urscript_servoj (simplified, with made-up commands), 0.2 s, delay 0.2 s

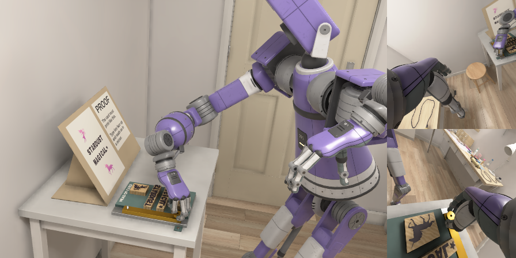R joints 66 27 -62 85 84 -71 -64, 433 -17 39, 0 0 -100, -28 96 0, 20, tips 15 30 123, 23 65 125, 6 66 124, -10 40 65. L joints 109 122 -60 141 105 -71 13, 269 359 363, 0 0 -100, -98 17 0, 96, tips 15 12 123, 21 -106 124, 4 -106 125, -13 -107 122. Torso joints 476. Base. Camera 746 893 747, -32 -86 -40, -94 32 8
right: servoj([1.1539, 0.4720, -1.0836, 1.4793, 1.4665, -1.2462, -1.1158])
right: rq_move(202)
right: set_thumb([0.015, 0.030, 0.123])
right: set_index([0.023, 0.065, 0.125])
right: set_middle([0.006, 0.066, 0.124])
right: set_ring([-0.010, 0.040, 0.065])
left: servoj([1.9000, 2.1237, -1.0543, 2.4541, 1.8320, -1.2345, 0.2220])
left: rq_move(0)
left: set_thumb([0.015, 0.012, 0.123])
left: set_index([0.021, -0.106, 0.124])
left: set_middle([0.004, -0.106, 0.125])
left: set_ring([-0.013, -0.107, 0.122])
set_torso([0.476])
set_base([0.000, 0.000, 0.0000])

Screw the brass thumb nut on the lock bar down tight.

right: servoj([1.1541, 0.4718, -1.0839, 1.4804, 1.4667, -1.2461, -1.1147])
right: rq_move(249)
right: set_thumb([0.018, 0.054, 0.115])
right: set_index([0.022, 0.053, 0.122])
right: set_middle([0.005, 0.054, 0.120])
right: set_ring([-0.010, 0.040, 0.061])
left: servoj([1.9005, 2.1248, -1.0550, 2.4537, 1.8326, -1.2342, 0.2205])
set_base([0.000, 0.000, 0.0003])
